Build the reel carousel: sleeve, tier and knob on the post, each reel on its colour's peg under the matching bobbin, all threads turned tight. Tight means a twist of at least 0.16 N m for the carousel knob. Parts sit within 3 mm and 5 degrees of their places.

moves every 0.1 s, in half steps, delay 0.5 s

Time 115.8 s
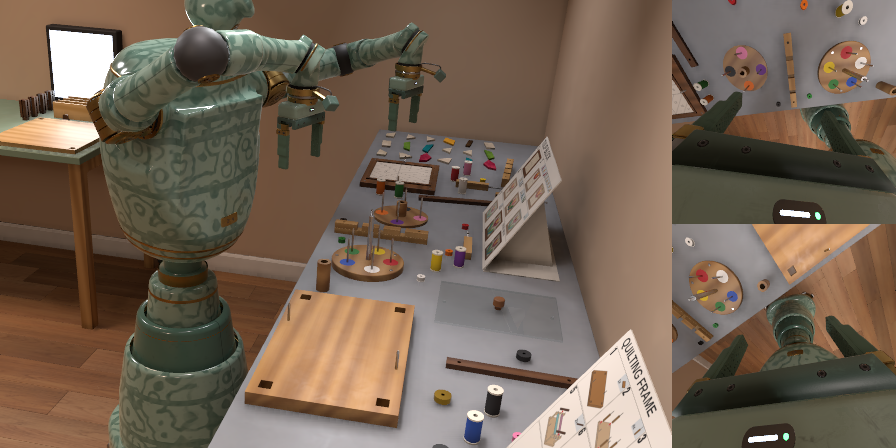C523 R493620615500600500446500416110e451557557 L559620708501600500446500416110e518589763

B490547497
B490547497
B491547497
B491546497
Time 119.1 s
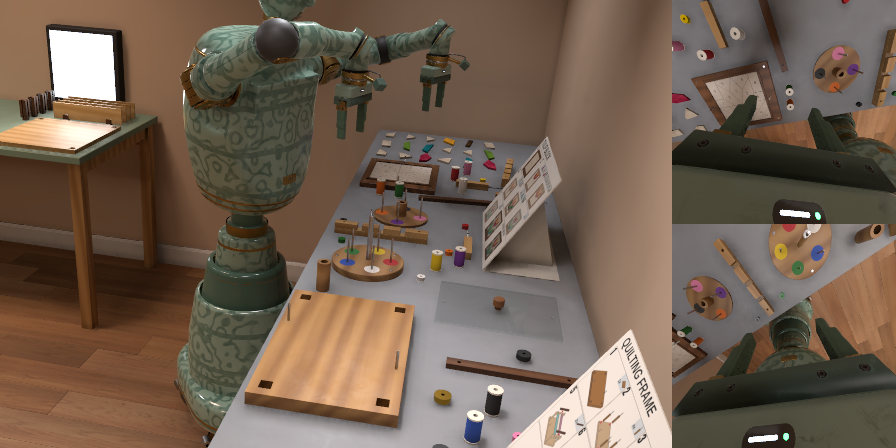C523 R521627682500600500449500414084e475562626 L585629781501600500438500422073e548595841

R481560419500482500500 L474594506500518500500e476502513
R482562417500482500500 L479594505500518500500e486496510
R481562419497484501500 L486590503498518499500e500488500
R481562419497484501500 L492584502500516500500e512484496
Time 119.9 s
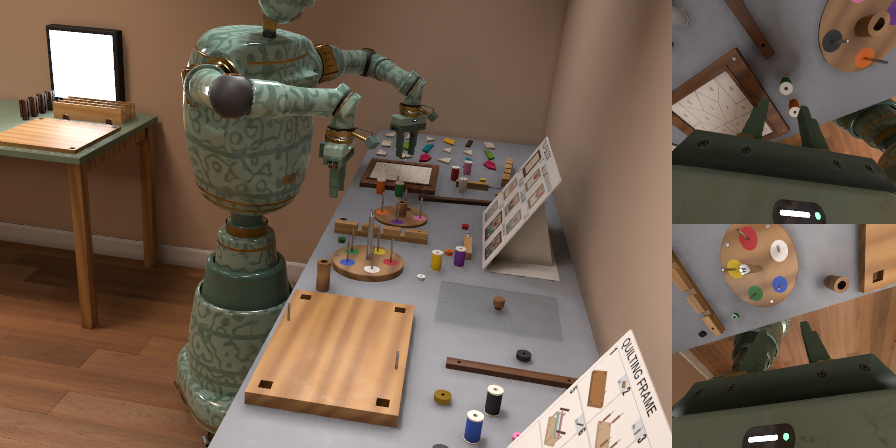C523 R513655646500600500475500403045e453589606 L570669783500600500418500442041e538603848

R488540443498490499500
R493528461498494499500 L500500500
R496516481
R499506494 L499500502
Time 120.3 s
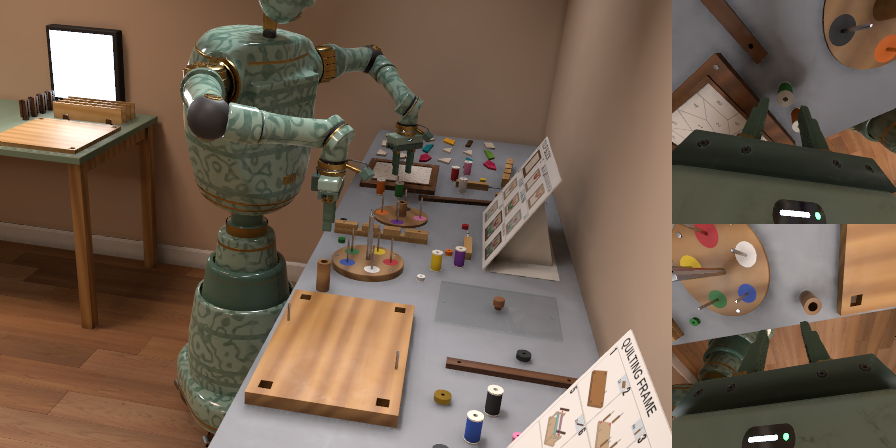C523 R510668628500600501489501401045e443599603 L570680783500600500415500447041e541601846

R500500500500500500500
hold
hold
hold
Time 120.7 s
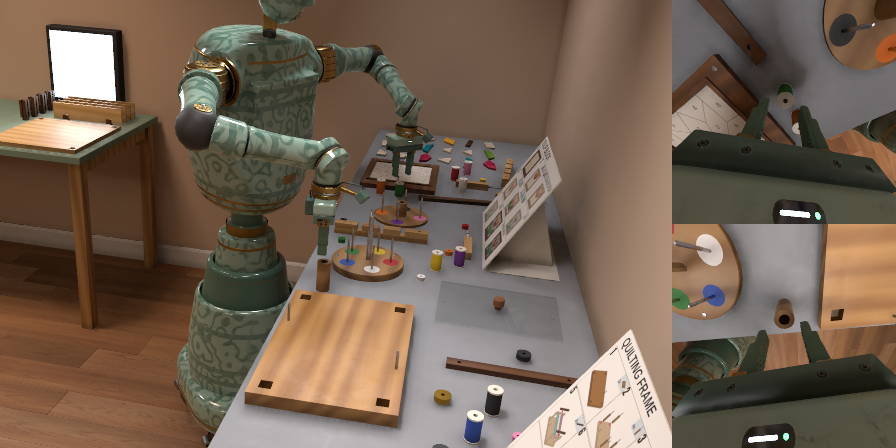C523 R508676619500600500495500400045e439603603 L570681783500600500415500447041e542601846

hold
hold
R499498502
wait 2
R504514501
R510530500
R510538500
R504538501
R498528499
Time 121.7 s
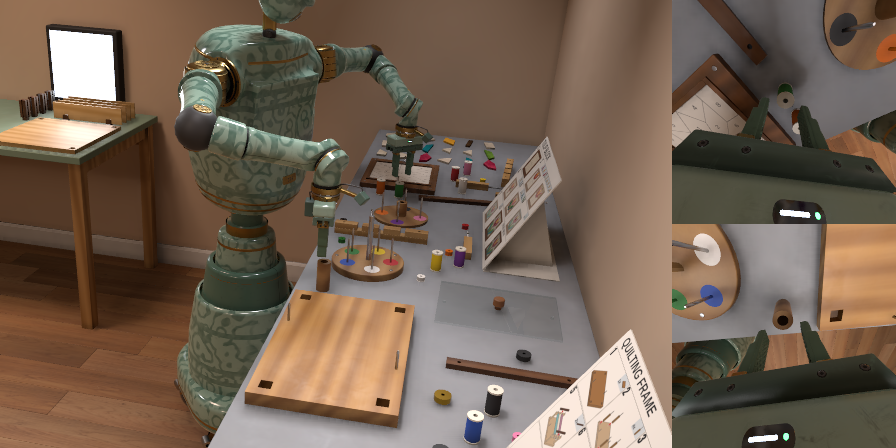C523 R508675619500600500495500400045e439603603 L570681784500600500415500447041e541601846

R497518501
R499510502
hold
R500500500
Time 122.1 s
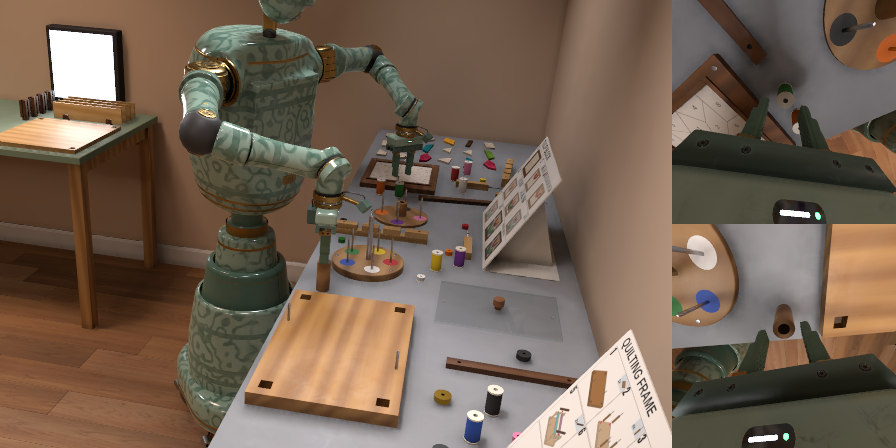C523 R510682619500600500495500400045e442607604 L570681784500600500415500447041e541601846

R500498500500500500478
hold
hold
hold
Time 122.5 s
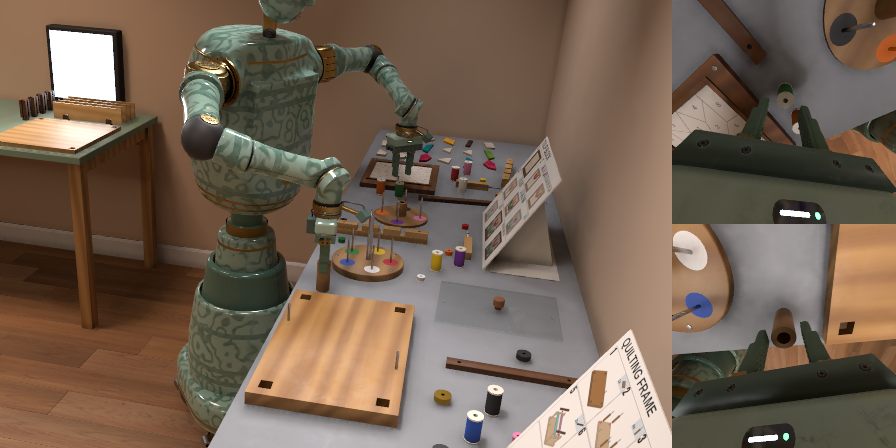C523 R510686619500600500495500400045e442608604 L570681784500600500415500447041e541601846

R498496499
R498476499
R500450500
R499426502500498500500
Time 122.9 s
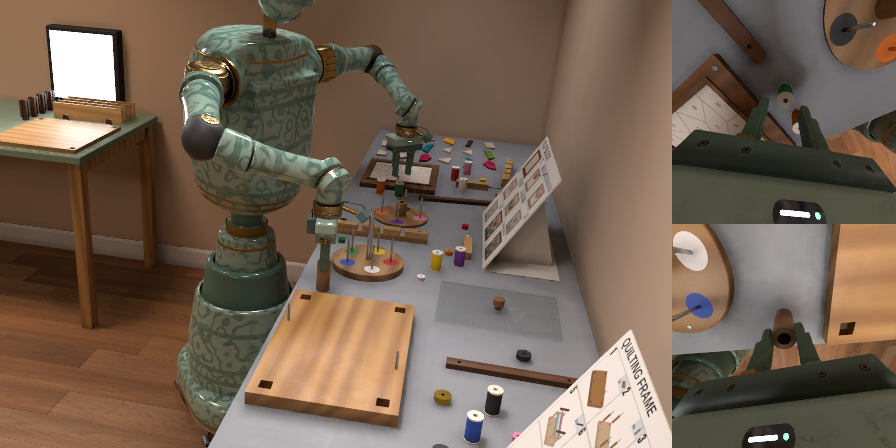C523 R510686619500600500495500400029e442608604 L570681784500600500415500447041e541601846

R501410503500496500500
R506404509500494500500
R514406519501494503500
R527414535501494503500
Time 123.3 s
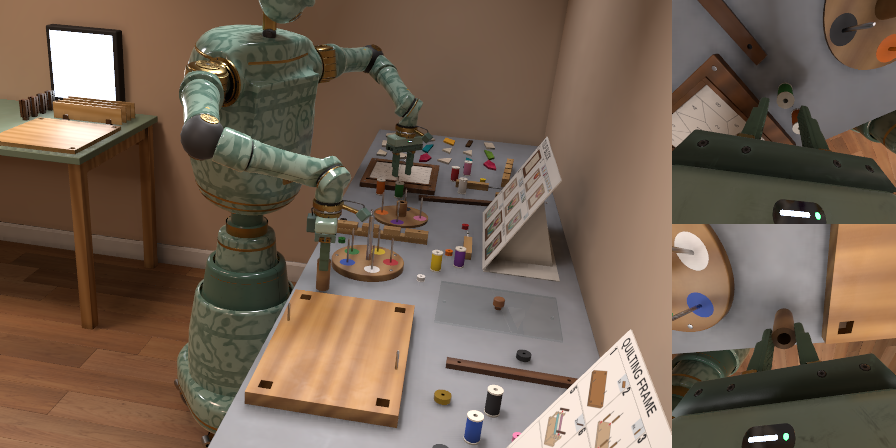C523 R509682619500600500495500400029e441605604 L570681783500600500415500447041e542601846

R541428550500494500500
R552444563500492500500
R557456572500494500500
R560466575500494500500
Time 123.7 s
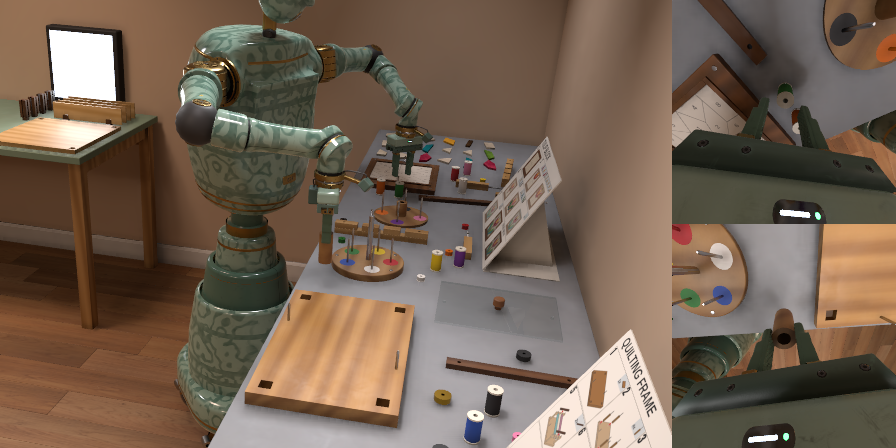C523 R510663620501600500498500400029e440596603 L570681784500600500415500447041e542601846

R557474576501494498500
R555480572501494498500
R550486564501494498500
R539496549
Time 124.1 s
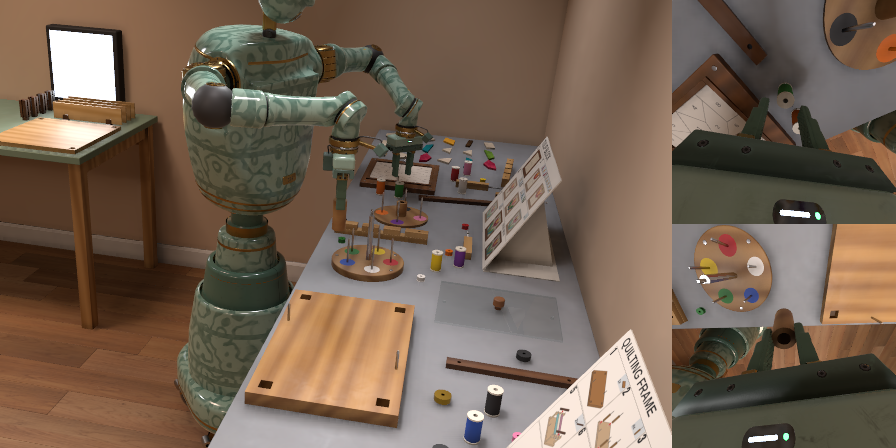C523 R520648632500600500503500400029e454588606 L570681784500600500415500447041e542601846

R523506533500498500500
R511510515
R502508504
hold
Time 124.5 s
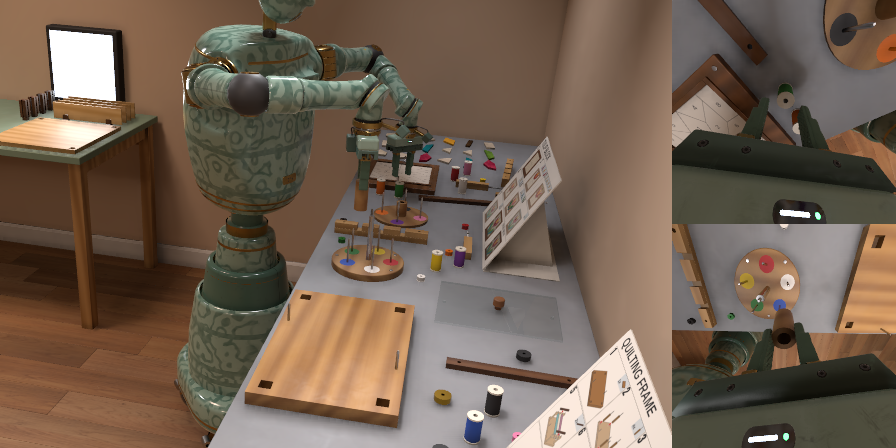C523 R532643648500600500508500400029e470584614 L570681784500600500415500447041e542601846

hold
R500500500
hold
hold
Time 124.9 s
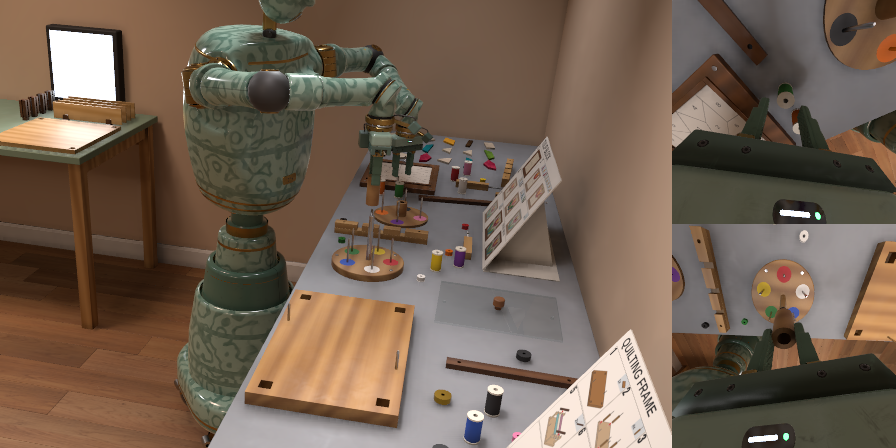C523 R537644654500600500509500400029e475585617 L570681784500600500415500447041e542601846

hold
hold
hold
hold
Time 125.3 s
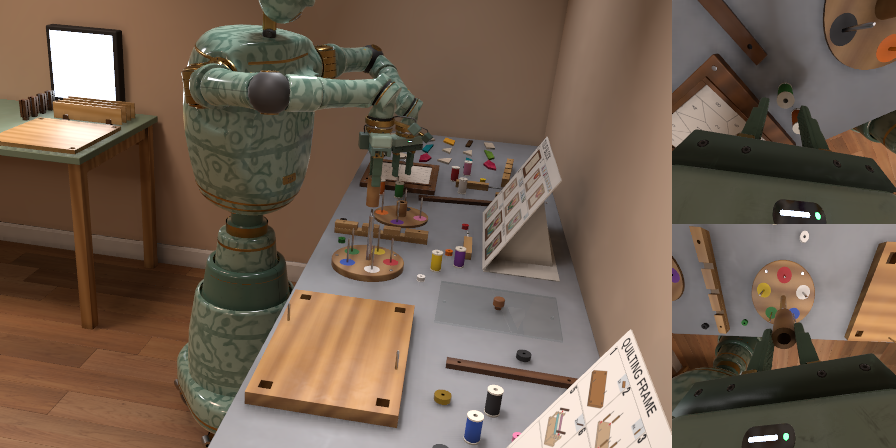C523 R537645654500600500509500400029e475585617 L570681784500600500415500447041e541601846

R499514502
R499526502
R499526502
R500518500
R499512502
R500510500
R498510499
R498508499
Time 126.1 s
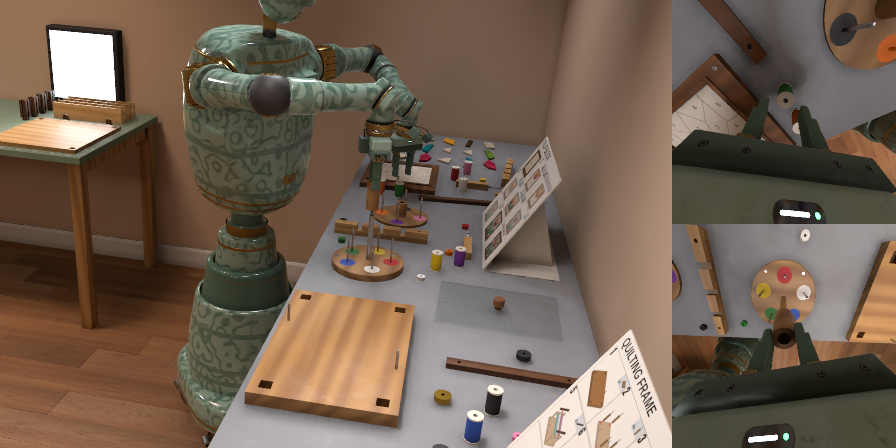C523 R537649654500600500509500400029e475588617 L570681784500600500415500447041e541601846

R499504502
hold
hold
hold
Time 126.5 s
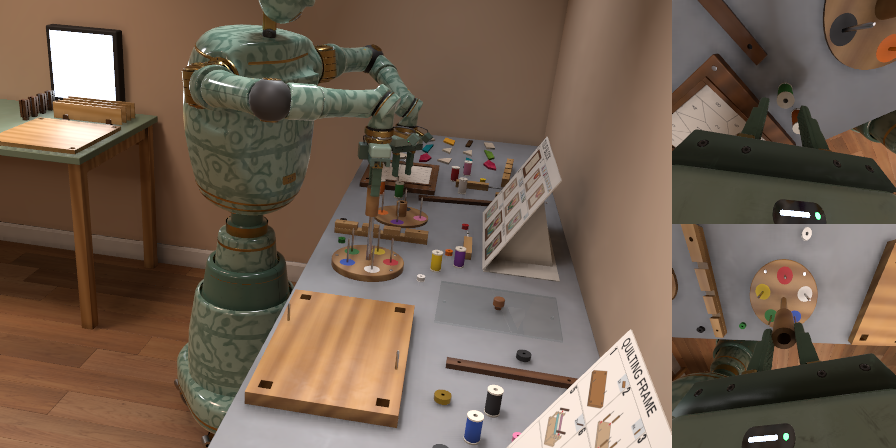C523 R537652654500600500509500400029e475590617 L570681784500600500415500447041e541601846

R498514499 L498514499
R498530499 L497530498
R500542500 L497538498
R500548500 L497536501
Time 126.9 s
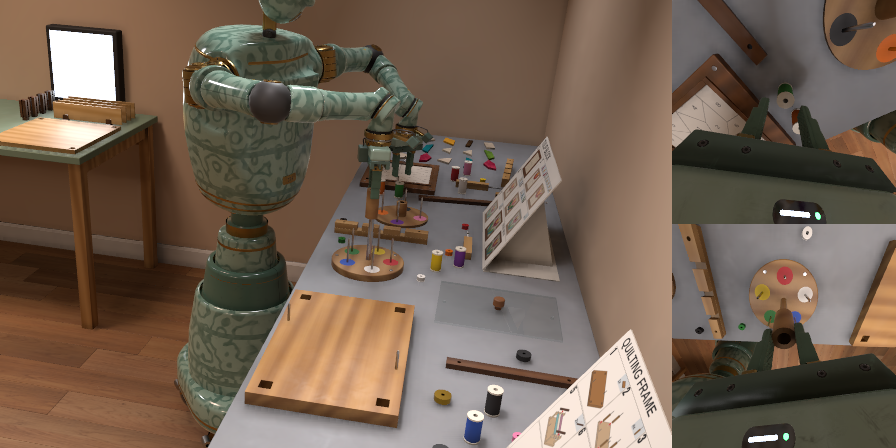C523 R537653654500600500509500400029e475590617 L570681784500600500415500447041e541601846

R500552500 L500528500
R497554501 L500520500500500500481
R497554501
R500552500
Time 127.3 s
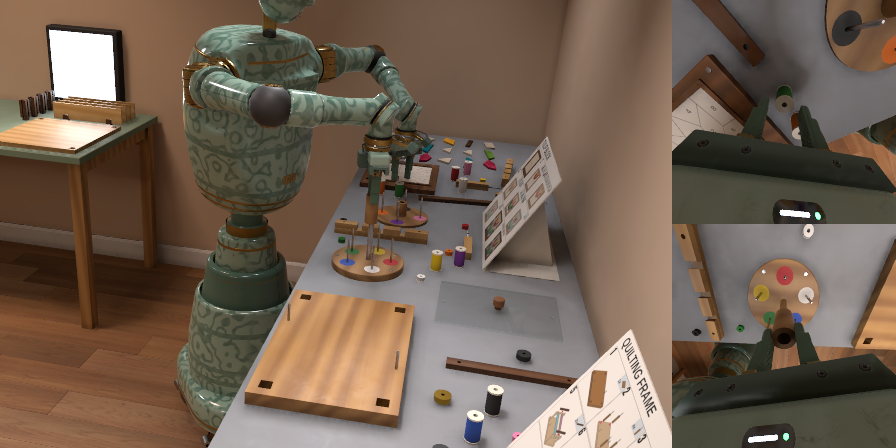C523 R537659654500600500509500400029e476594617 L569686783500600500415500447041e544601844

R500548500 L499500502
R498544499 L499500502
R498534499
R498522499
